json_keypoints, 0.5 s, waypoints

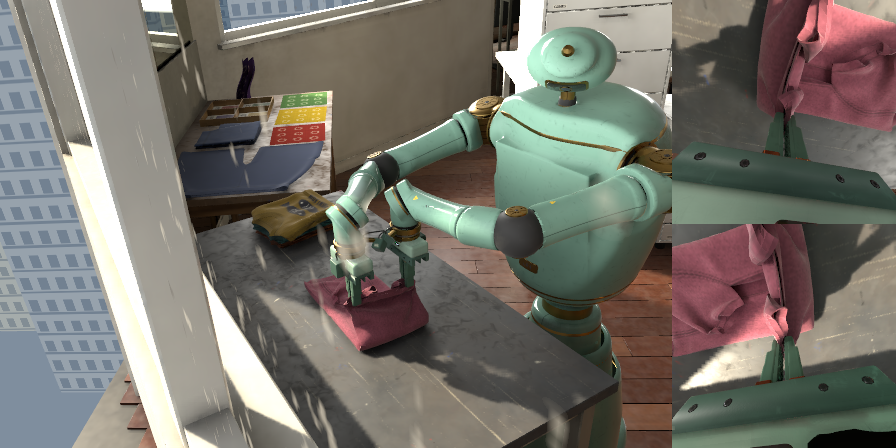R 576 -100 911, 0 1 -100, 0 100 1, 5. L 437 -96 909, 0 1 -100, 0 -100 -1, 4. Base. Camera 1068 865 1676, -38 -80 -47, -88 47 -8
{"right": {"points": [576.8, -101.7, 1030.9, 576.4, -112.8, 910.8, 576.3, -88.1, 911.1]}, "left": {"points": [437.2, -97.0, 1029.2, 436.6, -107.9, 909.1, 436.6, -83.7, 909.3]}, "base": [0.0, 0.0, 0.000]}

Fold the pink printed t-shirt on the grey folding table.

{"right": {"points": [576.8, -103.3, 1030.7, 576.4, -111.8, 910.6, 576.3, -91.8, 910.8]}, "left": {"points": [437.1, -98.4, 1029.0, 436.5, -107.0, 908.9, 436.5, -87.0, 909.1]}, "base": [0.0, -125.0, -0.001]}
